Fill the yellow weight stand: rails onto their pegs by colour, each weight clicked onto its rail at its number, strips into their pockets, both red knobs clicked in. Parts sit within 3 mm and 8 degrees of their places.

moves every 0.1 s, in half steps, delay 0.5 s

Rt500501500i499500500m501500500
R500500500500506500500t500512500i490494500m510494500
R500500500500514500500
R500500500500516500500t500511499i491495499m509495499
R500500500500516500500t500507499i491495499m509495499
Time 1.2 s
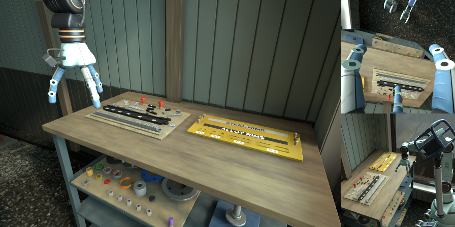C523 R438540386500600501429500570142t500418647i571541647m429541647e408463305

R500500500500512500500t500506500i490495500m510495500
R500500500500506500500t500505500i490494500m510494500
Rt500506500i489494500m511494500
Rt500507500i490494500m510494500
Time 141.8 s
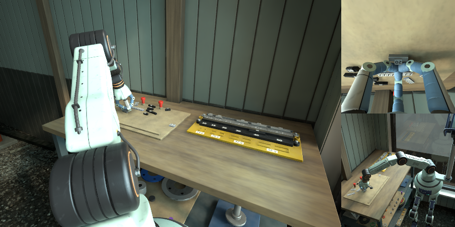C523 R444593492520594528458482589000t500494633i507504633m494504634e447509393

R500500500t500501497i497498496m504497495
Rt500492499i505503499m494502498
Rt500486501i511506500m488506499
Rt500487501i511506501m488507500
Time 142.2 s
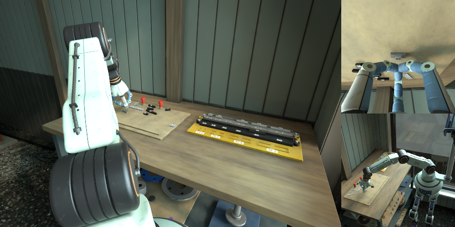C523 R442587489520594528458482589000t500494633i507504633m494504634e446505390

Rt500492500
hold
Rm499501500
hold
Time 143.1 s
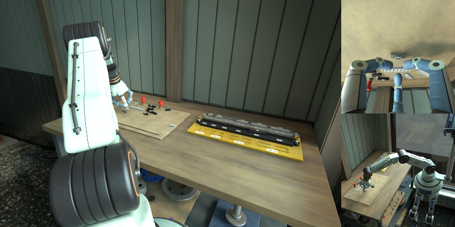C523 R442587488520594528458482589026t500479632i518510633m482511633e446504389

R498498501500506510500
R498496501501512519500t500499500i501501500m499500500
R498496501503520530500
R498502501501526542500
R497506502498530548500
R497506502496534552500
R497506502494532549500
R497504502494526542500
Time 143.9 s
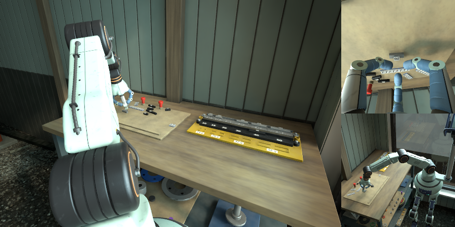C523 R441587489512595528465478591026t500479632i518510633m482511633e447503389

R498504501495520534500
R500504500495512524500
R500502500497506512500
hold
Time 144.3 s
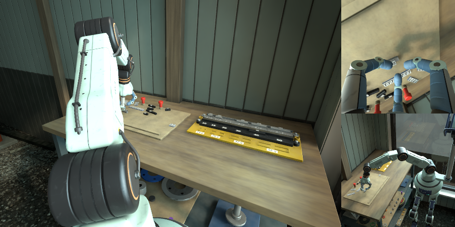C523 R439588489487596526494473596027t500478632i519511633m481511633e454502390

hold
hold
hold
R499516498
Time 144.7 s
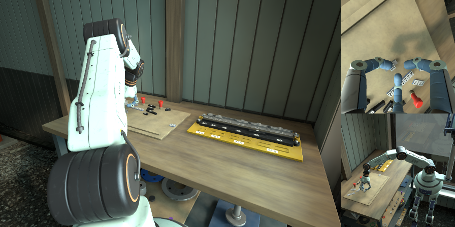C523 R439588489466591525516479597028t500478632i519511633m481511633e459503391

R499530498
R500530500501502502500
R500524500
R500514500500500500500
R500504500
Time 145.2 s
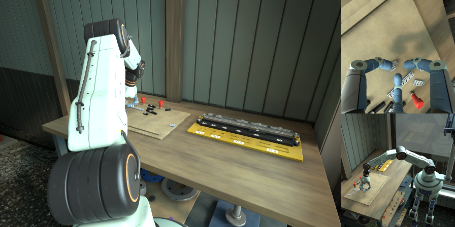C523 R438589489466591525516479596028t500478632i519511633m481511633e459503392

hold
Rm500500501
Rt500505501i495497500m504498501
hold
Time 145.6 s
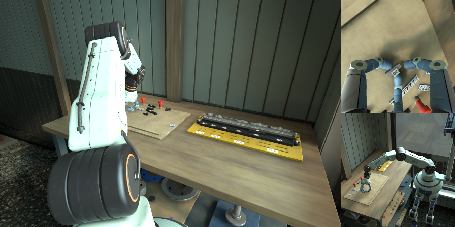C523 R438594489465590526517479596027t500478632i519511633m481511632e459504393

Rm504497500
Rt500504500i495497500m504497500
Rt500499500i495497500m500499500
Ri495497500
Rt500500499i499499499m501498499
Rt500503499i498499497m504497498
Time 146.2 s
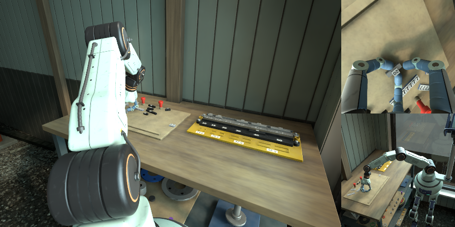C523 R438594489466590526517479596021t500482633i516509633m484510633e459504393

R500500500
R498482501m503498499
R503462500t500502499i497498498
R522444493
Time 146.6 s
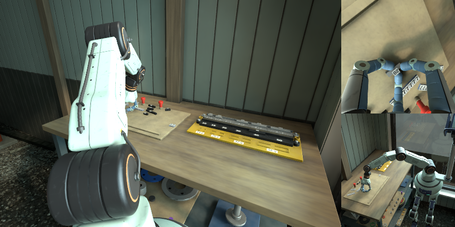C523 R438594489466590526517479596017t500482633i512507634m485510633e459505393

R546438488500498500500
R576454481500496500500
R601478475500496500500
R611494472500496500500
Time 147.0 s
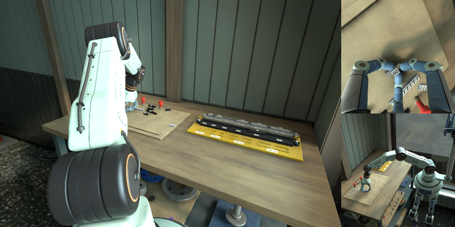C523 R438594489466590526517479596016t500483633i512507633m486509632e459504393

R611498472
R610500474500496497500
R610500471
R612500470500496500500
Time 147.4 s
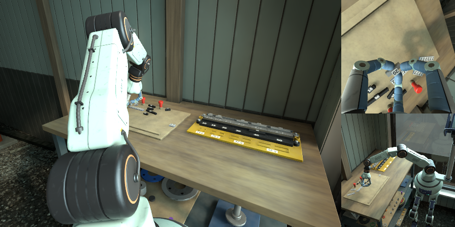C523 R448582487465590526515478596016t500483633i512507633m486509633e463498389

R610500471500496500500
R610500474500496497500
R611502472500496497500
R611502472500496500500
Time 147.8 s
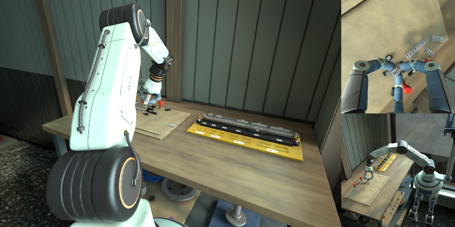C523 R473581481465590525512478597016t500483633i512507633m486509633e474495386

R611500472500496500500
R611500472
R611500472500496497500
R611500472
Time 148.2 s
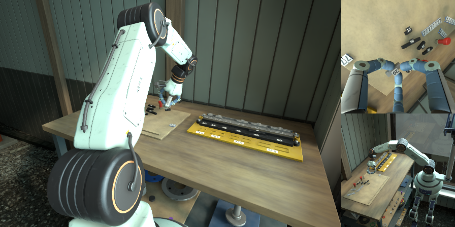C523 R498581475465590525509477597016t500483633i512507633m486509633e486495385

R611502472502496499500
R611502472
R609502472500496500500
R600508473
